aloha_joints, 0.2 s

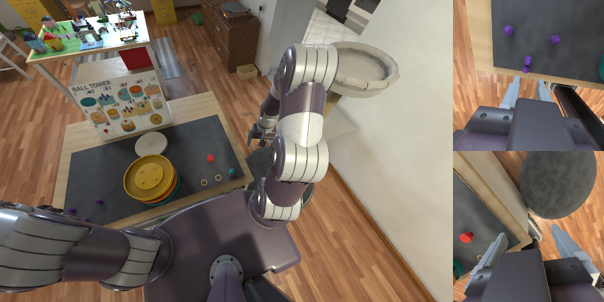R joints 24 15 26 115 0 23 0, 345 -315 922, 0 0 -100, -41 -91 0, 94. L joints 57 30 26 91 1 34 -59, 283 527 898, 0 -2 -100, -1 -100 2, 35. Torso joints 709. Base. Camera 4 -21 1569, 48 -18 -86, -34 -94 0
[0.995, 0.524, 0.451, 1.593, 0.021, 0.586, -1.021, 0.38, 0.422, 0.267, 0.462, 2.011, 0.002, 0.402, -0.004, 1.00, 0.709, 0.000, 0.000, 0.000]

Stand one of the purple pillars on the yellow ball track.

[1.003, 0.612, 0.476, 1.541, 0.000, 0.520, -1.082, 0.38, 0.422, 0.267, 0.462, 2.011, 0.000, 0.401, -0.002, 1.00, 0.709, 0.000, 0.000, 0.000]
